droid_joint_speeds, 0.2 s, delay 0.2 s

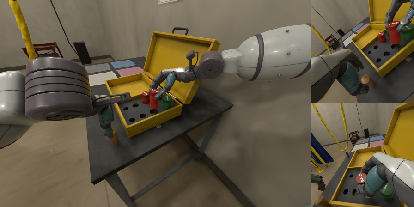R joints 3 111 28 127 96 -19 65, 662 -195 168, -2 71 -71, 100 2 -1, 36, tips 21 28 153, 30 84 155, 6 86 155. L joints 125 40 -79 138 59 -100 91, 574 29 125, 1 0 -100, -100 3 -1, 58, tips 21 -18 153, 30 -97 155, 6 -97 154. Torso joints 278. Base. Head -22 38. Camera 258 -33 439, 73 -29 -62, -37 -93 0

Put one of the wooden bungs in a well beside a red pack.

[-0.05, 0.02, -0.07, 0.02, -0.35, 0.09, 0.31, 0.82, 0.000, 0.000, 0.000, 0.000, 0.000, 0.000, 0.000, 0.000, 0.000, 0.00, 0.00, 0.00, 0.00, 0.00, 0.00, 0.00, 0.50, 0.000, 0.000, 0.000, 0.000, 0.000, 0.000, 0.000, 0.000, 0.000, 0.000, 0.000, 0.000, 0.00, 0.00, 0.00]
